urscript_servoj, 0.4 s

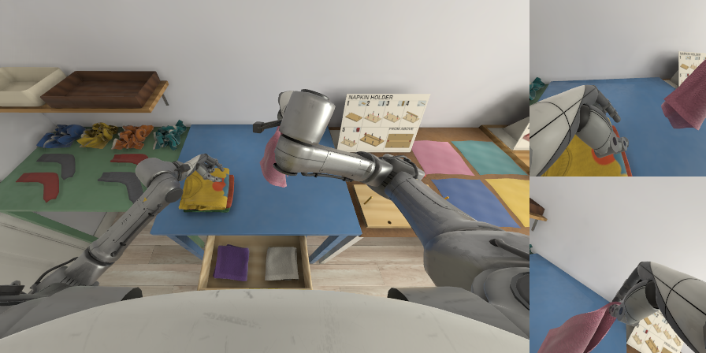R joints 52 28 -53 136 6 -116 71, 566 -55 1163, 37 -1 -93, 93 0 37, 0, tips 17 42 133, 18 58 134, 7 48 68, -11 47 60. L joints 6 40 -23 127 39 -56 58, 542 178 943, 0 -64 -77, -100 0 0, 19, tips 15 -26 134, 17 -75 136, 7 -47 80, -11 -44 71. Torso joints 812. Base. Head 0 54. Camera 128 2 1501, 58 0 -81, 0 -100 0
servoj([0.9155, 0.4841, -0.9230, 2.3768, 0.1062, -2.0280, 1.2437]) # right
rq_move(255) # right
set_thumb([0.017, 0.042, 0.133]) # right
set_index([0.018, 0.058, 0.134]) # right
set_middle([0.007, 0.048, 0.068]) # right
set_ring([-0.011, 0.047, 0.060]) # right
servoj([0.1025, 0.7014, -0.4065, 2.2090, 0.6744, -0.9822, 1.0043]) # left
rq_move(209) # left
set_thumb([0.015, -0.026, 0.134]) # left
set_index([0.017, -0.075, 0.136]) # left
set_middle([0.007, -0.047, 0.080]) # left
set_ring([-0.011, -0.044, 0.071]) # left
set_torso([0.812])
set_base([0.000, 0.000, 0.0000])
set_head([0.0014, 0.9433])

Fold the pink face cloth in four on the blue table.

servoj([0.9156, 0.4842, -0.9221, 2.3648, 0.1088, -2.0174, 1.2425]) # right
set_thumb([0.018, 0.055, 0.128]) # right
set_index([0.020, 0.044, 0.129]) # right
servoj([0.1080, 0.7010, -0.4074, 2.1981, 0.6805, -0.9790, 1.0008]) # left
rq_move(208) # left
set_thumb([0.014, -0.026, 0.134]) # left
set_index([0.016, -0.075, 0.136]) # left
set_base([-0.093, -0.041, 0.0023])
